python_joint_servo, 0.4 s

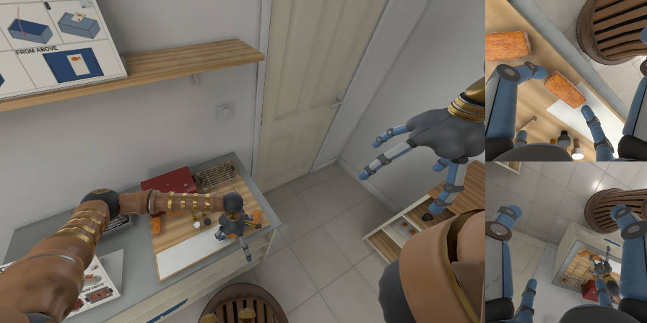R joints 104 95 -64 136 113 -104 -54, 355 -481 529, 0 0 -100, 0 100 0, 195, tips 0 -110 179, 109 0 179, 0 109 179, -109 0 179. L joints 30 59 -116 114 51 -83 115, 431 -13 35, 0 0 -100, -94 -35 0, 195, tips 0 142 158, 60 0 179, 0 -139 161, -59 0 179. Torso joints 524. Base. Camera 113 -13 906, 66 -8 -75, -12 -99 0
right.servo_j([1.820, 1.659, -1.115, 2.379, 1.965, -1.809, -0.944])
right.gripper.move(0.195)
right.move_thumb(0.000, -0.110, 0.179)
right.move_index(0.109, 0.000, 0.179)
right.move_middle(0.000, 0.109, 0.179)
right.move_ring(-0.109, 0.000, 0.179)
left.servo_j([0.519, 1.035, -2.017, 1.992, 0.897, -1.443, 2.002])
left.gripper.move(0.195)
left.move_thumb(0.000, 0.142, 0.158)
left.move_index(0.060, 0.000, 0.179)
left.move_middle(0.000, -0.139, 0.161)
left.move_ring(-0.059, 0.000, 0.179)
torso.move(0.524)
base.move(0.000, 0.000, 0.000)

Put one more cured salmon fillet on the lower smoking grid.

left.servo_j([0.520, 1.028, -2.023, 1.982, 0.887, -1.435, 1.999])
left.move_index(0.060, 0.000, 0.180)
left.move_middle(0.000, -0.140, 0.160)
left.move_ring(-0.060, 0.000, 0.179)
